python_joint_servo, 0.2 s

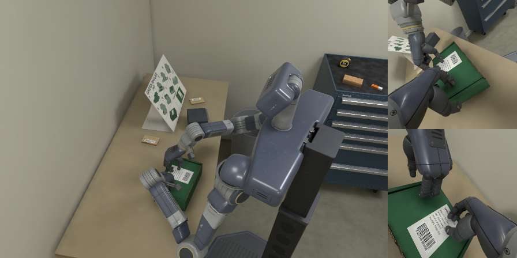R joints 16 47 -72 96 33 -79 27, 447 44 95, -8 -6 -99, 78 62 -10, 17, tips 15 30 124, 23 61 125, 6 62 125, -10 40 66, -21 39 60. L joints 65 35 -69 105 65 -94 -52, 396 174 94, -1 5 -100, -23 97 5, 44, tips 15 -17 124, 24 -76 126, 6 -76 125, -9 -40 66, -21 -39 60. Torso joints 598. Base. Camera -141 816 1241, 39 -62 -68, -83 -55 2
right.servo_j([0.285, 0.829, -1.263, 1.677, 0.577, -1.382, 0.465])
right.gripper.move(0.017)
right.move_thumb(0.015, 0.030, 0.124)
right.move_index(0.023, 0.061, 0.125)
right.move_middle(0.006, 0.062, 0.125)
right.move_ring(-0.010, 0.040, 0.066)
right.move_little(-0.021, 0.039, 0.060)
left.servo_j([1.127, 0.608, -1.208, 1.839, 1.129, -1.648, -0.905])
left.gripper.move(0.044)
left.move_thumb(0.015, -0.017, 0.124)
left.move_index(0.024, -0.076, 0.126)
left.move_middle(0.006, -0.076, 0.125)
left.move_ring(-0.009, -0.040, 0.066)
left.move_little(-0.021, -0.039, 0.060)
torso.move(0.598)
base.move(0.000, 0.000, 0.000)

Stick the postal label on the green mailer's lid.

right.servo_j([0.221, 0.826, -1.261, 1.666, 0.550, -1.392, 0.516])
right.gripper.move(0.024)
right.move_thumb(0.015, 0.030, 0.125)
right.move_index(0.025, 0.070, 0.127)
right.move_middle(0.006, 0.066, 0.126)
left.servo_j([1.120, 0.608, -1.219, 1.827, 1.113, -1.648, -0.906])
left.gripper.move(0.048)
left.move_index(0.025, -0.079, 0.126)
left.move_middle(0.007, -0.081, 0.127)
left.move_ring(-0.010, -0.040, 0.066)
torso.move(0.597)
